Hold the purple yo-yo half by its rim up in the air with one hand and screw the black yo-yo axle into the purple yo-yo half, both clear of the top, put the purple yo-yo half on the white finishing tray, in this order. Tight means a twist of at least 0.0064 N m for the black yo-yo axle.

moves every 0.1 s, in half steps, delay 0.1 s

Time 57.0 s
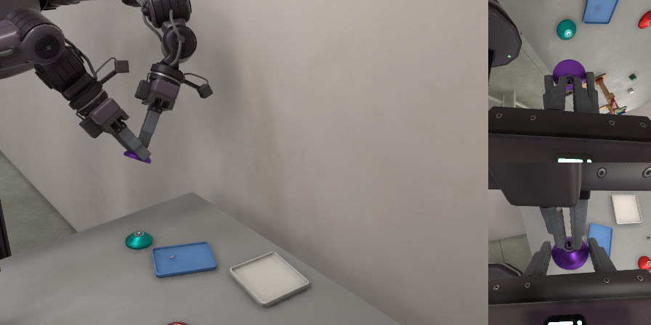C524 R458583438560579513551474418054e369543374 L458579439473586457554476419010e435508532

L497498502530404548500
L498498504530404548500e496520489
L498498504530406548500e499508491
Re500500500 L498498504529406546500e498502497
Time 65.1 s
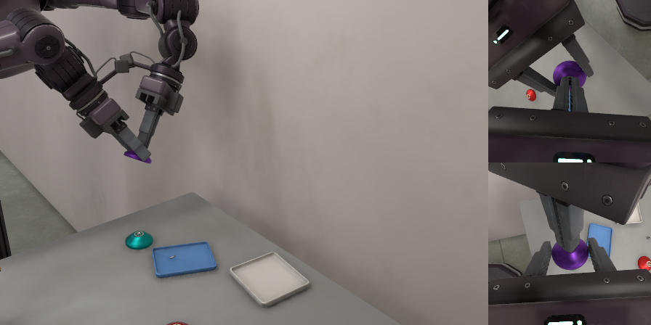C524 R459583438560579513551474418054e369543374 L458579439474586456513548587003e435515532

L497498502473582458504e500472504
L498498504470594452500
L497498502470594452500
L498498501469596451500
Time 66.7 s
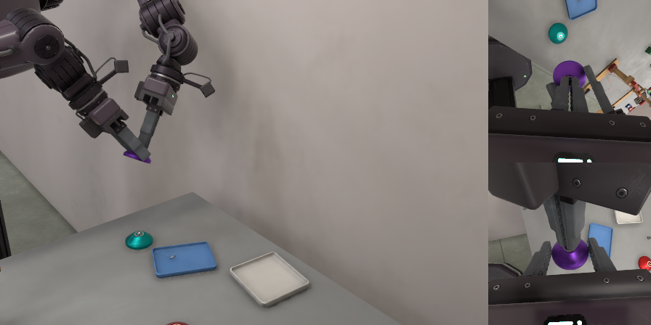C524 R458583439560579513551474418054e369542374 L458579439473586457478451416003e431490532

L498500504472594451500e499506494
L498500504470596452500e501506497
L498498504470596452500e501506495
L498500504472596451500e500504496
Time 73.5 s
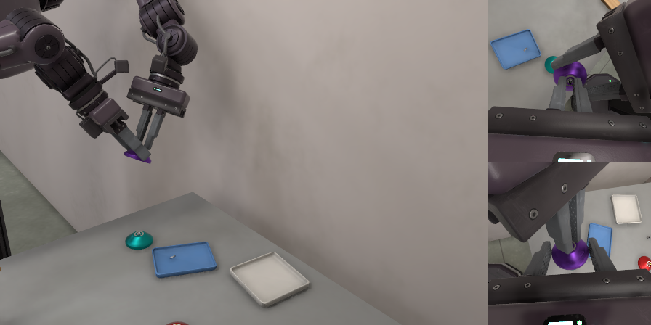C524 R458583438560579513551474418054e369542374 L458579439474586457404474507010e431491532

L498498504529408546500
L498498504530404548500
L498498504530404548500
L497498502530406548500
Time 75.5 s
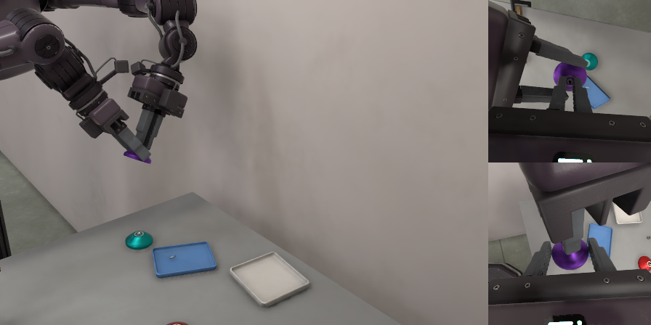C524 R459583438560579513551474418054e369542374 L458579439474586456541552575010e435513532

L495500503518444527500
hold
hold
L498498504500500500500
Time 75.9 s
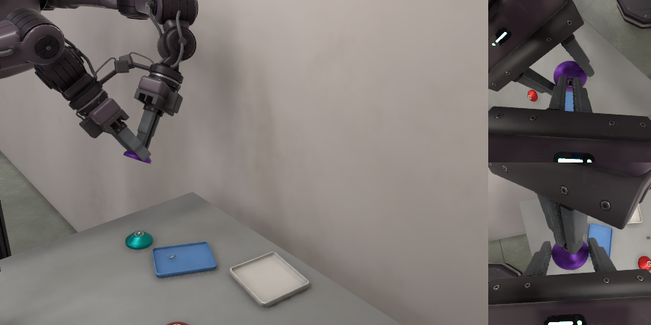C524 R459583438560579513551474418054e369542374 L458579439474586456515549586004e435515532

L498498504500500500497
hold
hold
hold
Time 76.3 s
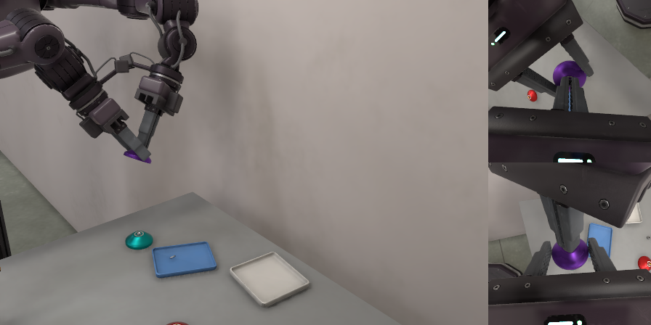C524 R459583438560579513551474418054e369542374 L458579439474586456515548586003e435515532

hold
L497498502486540480504
L497498502474582459500
L498498504470594452500e501472502
L497498502470594452500
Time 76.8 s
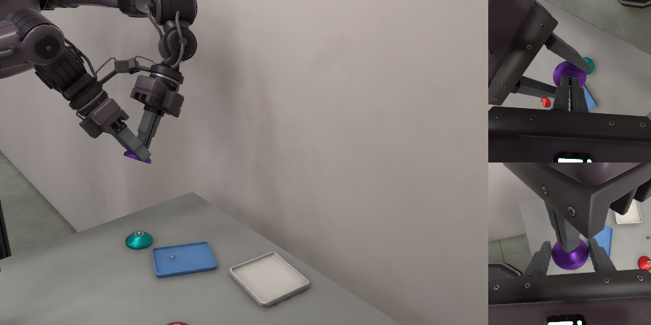C524 R459583438560579513551474418054e369542374 L458579439473586456556551566003e435511533

L497498502470594452500
L497498502470594452500
L497498502470596452500e496466498
L497498502470596452500
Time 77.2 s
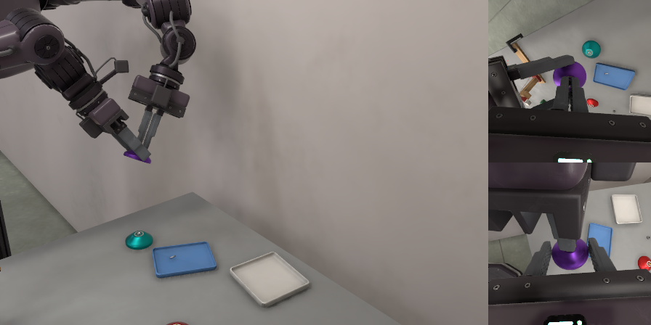C524 R458583438560579513551474418054e369542374 L458579439473586456596529498003e434504534

L497498502470594452500
L497498502470594452500
L498498504469596451500
L497498502470594452500
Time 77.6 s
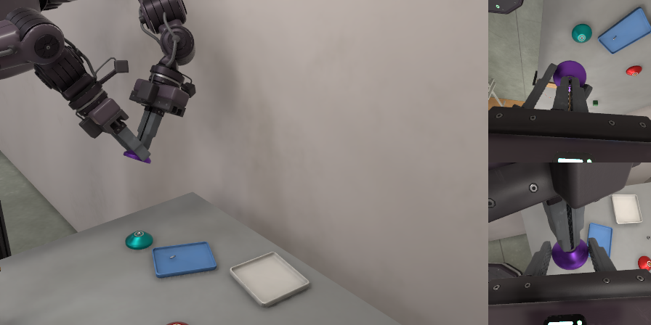C524 R458583438560579513551474418054e369543374 L458579439473586456571488431003e433498534

L498498501470594452500
L497498502470596452500
L498498504470596452500
L498498504470594452500
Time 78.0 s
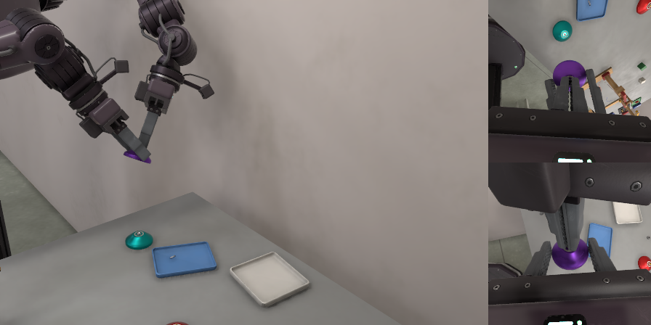C524 R458583438560579513551474418054e369543374 L458579439473586457498455411003e431492532

L499498503470594452500e495494491
L499498503470594452500e499502494
L499500503470594452500e500504496
L498500504470596452500e500506493
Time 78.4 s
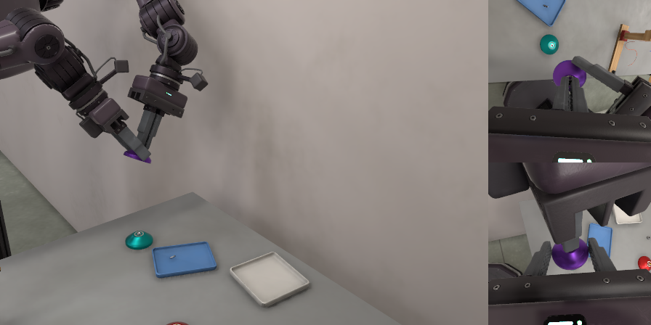C524 R459583439560579513551474418054e369543374 L458579439473586457427452451003e430490531

L498500504470596452500e501506497
L498498504471588454510e503508498
L499498503483556471507
hold
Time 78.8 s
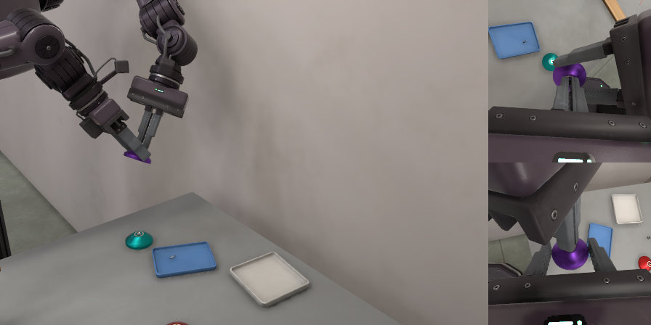C524 R459583438560579513551474418054e369543374 L458579439474586456404480518003e430490532

hold
hold
hold
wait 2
L499492505500498500504
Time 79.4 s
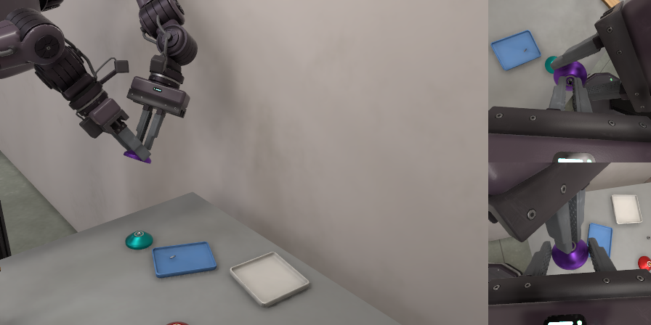C524 R458583438560579513551474418054e369542374 L458579439474586457404481521010e430490531

L502482511502494503514
L506468518506478510500
L511456524511460519525
L515446530517440529500
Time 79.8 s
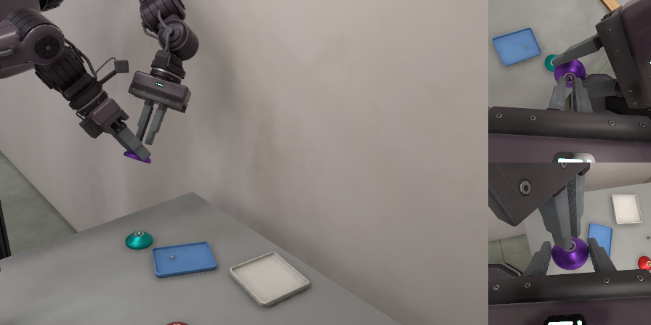C524 R458583438560579513551474418054e369542374 L459575442474586457403475509024e431487535

L514442531522426538509
L514444531525422539500
L513448527523428535500
L510460522516444528500
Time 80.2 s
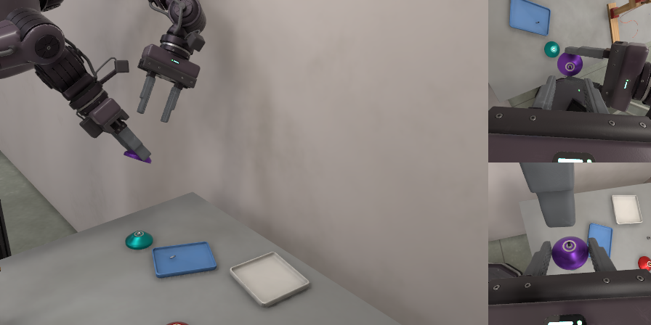C524 R459583439560579513551474418054e369542374 L463563448474586457424454454040e431485541

L505474516511464519500
L501486509505484509500
L498494504501496502500
hold
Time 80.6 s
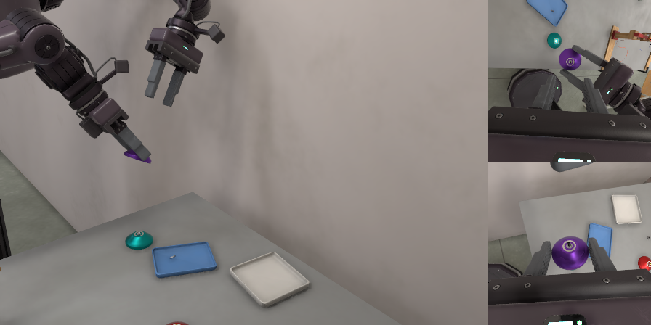C524 R459583438560579513551474418054e369542374 L465558450474586456443450435040e431485543

hold
R507504496501504497500
R522510490501508495500
R539518480503512494500
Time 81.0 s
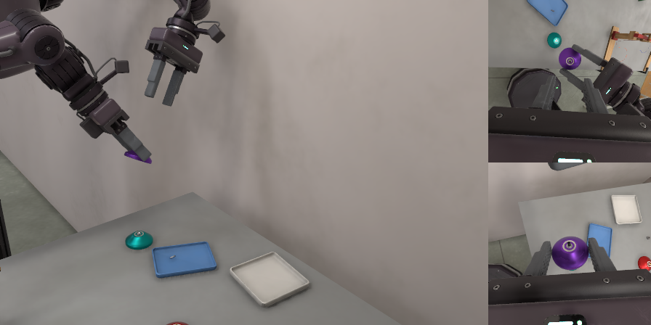C524 R460584438561578512549474417054e369543374 L465558450474586456443450435040e431485543

R557524471507518492500
R571534463509524488500
R581538456508526486500
R583540452509528483500
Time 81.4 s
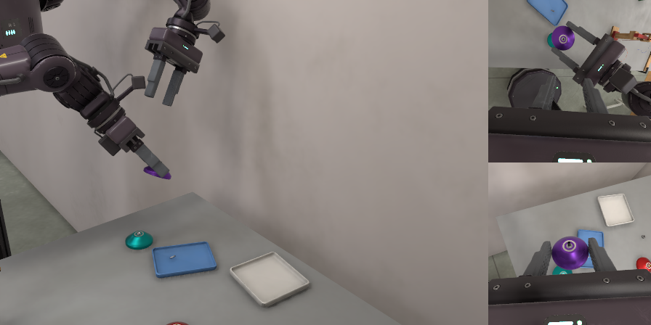C524 R474591430568573506535476409054e369548377 L465558450474586456443450435040e431485542

R586540453511528482500
R585540451511526482500
R584538454511526482500
R584538454511526482500
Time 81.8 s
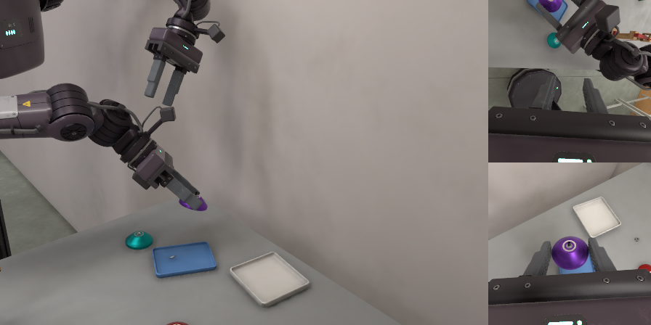C524 R493600419576565497513481403054e373556383 L465558450474586456443450435040e431485543

R584538454512524481500
R584538454513524479500
R582536455511522480500
R574532460511520482500
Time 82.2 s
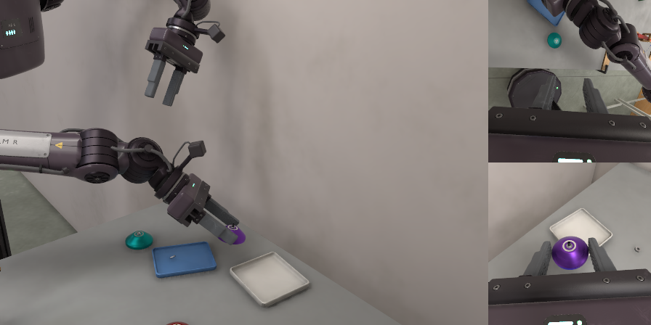C524 R512610409583555488492490401054e382563392 L465558450474586456443450435040e431485543

R562526467512516484500
R545518478507512489500
R527508487504508491500 L497498502
R511500496
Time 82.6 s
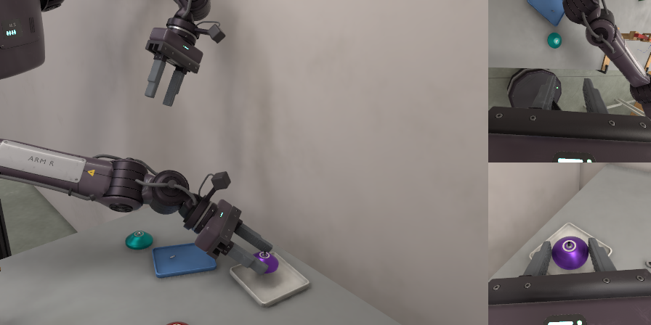C524 R525616402586548482481498402054e391565401 L465558450474586456443450435040e431485543

hold
hold
hold
R498504501
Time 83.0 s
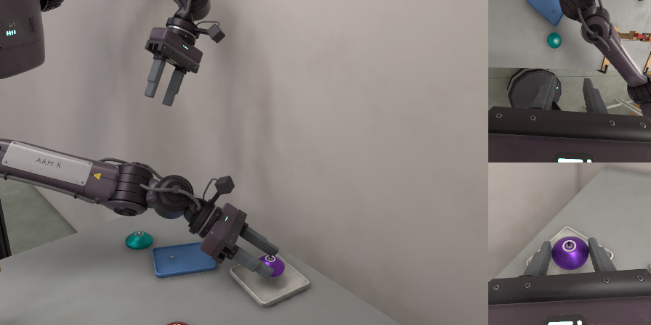C524 R526616401587547482480499402054e391565401 L465558450474586456443450435040e431485543

R498510501
R498518501
R498522501503500501500
R499520503
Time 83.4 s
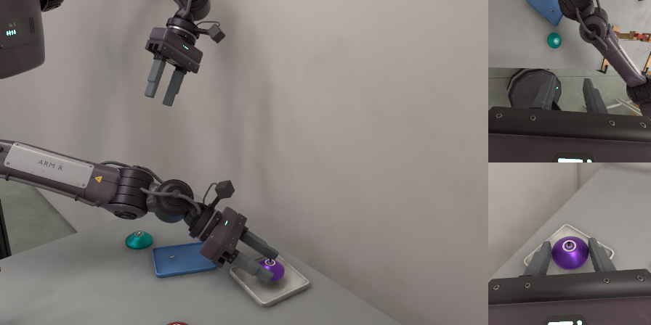C524 R526620401586547482480499402054e392566403 L465558450474586456443450435040e431485542

R499512503
R497506502
R497502502
hold
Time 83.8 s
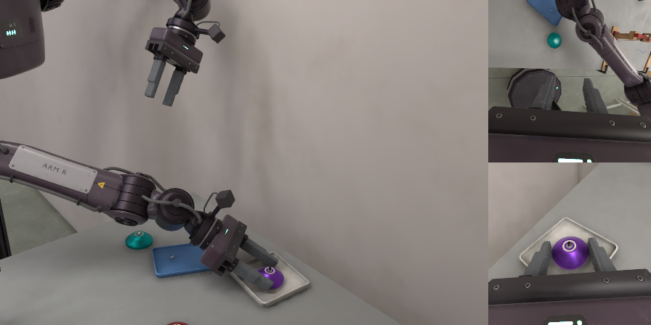C524 R526623401586547483480500402054e393566404 L465558450474586456443450435040e431485542

hold
R498498501500502500512
hold
hold
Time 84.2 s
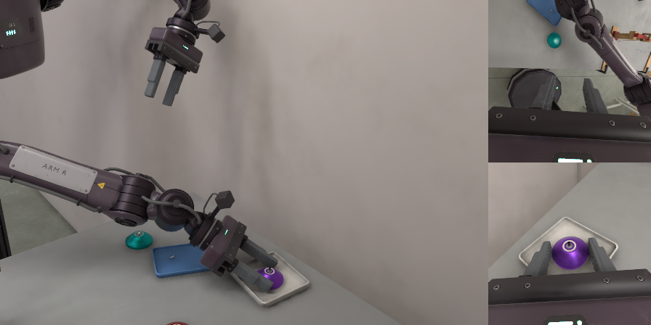C524 R526623401586547482479500402054e393566405 L465558450474586456443450435040e431485542

hold
hold
hold
hold
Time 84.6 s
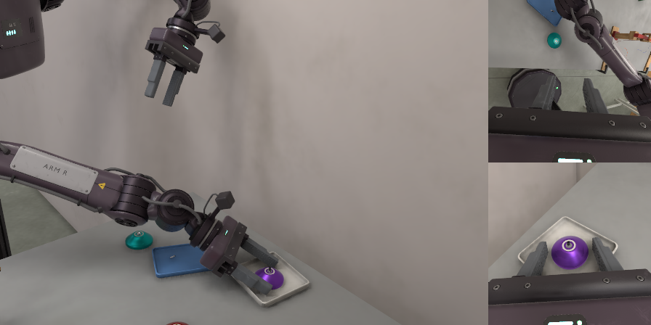C524 R526623401586547482479500402066e393566405 L465558450474586456443450435040e431485542

R495490503
R490480503498500501513
R484468505e486502487
R478456506499500498514e477502481
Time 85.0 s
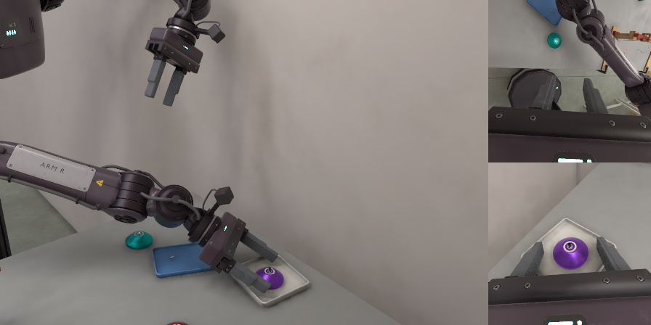C524 R525620401586547481479499402079e391566402 L465558450474586456443450435040e431485543

R467444507e469496470
R458436508500500500507e463490464
R455434510
R456438512
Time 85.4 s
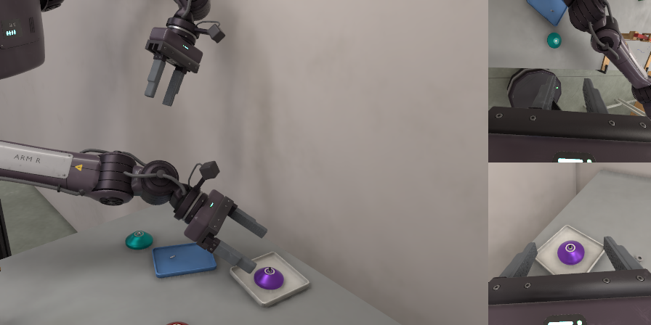C524 R517607403586547481479499402100e382565394 L465558450474586456443450435040e431485542

R467452510
R478468506
R489484504
hold
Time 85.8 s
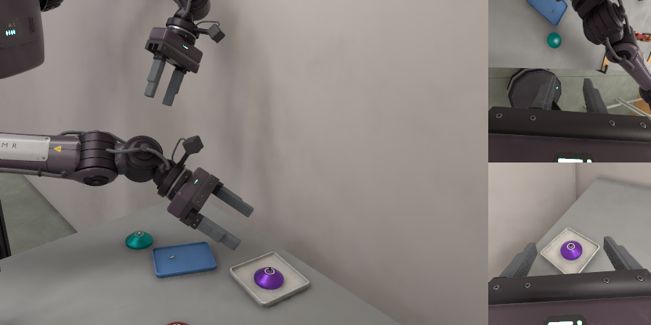C524 R511599404586547482479499402100e377562389 L465558450474586456443450435040e431485542

hold
hold
hold
hold
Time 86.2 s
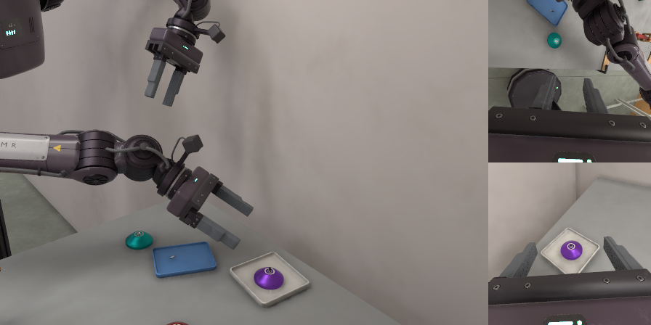C524 R512600404586547482479499402100e377562390 L465558450474586456443450435040e431485542

hold
hold
hold
hold
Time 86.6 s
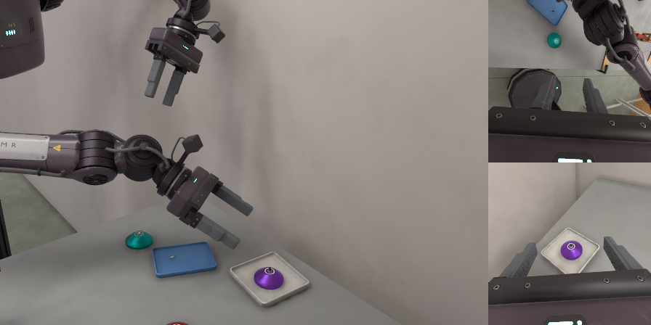C524 R512600404586547482479499402100e377562390 L465558450474586456443450435040e431485542

done
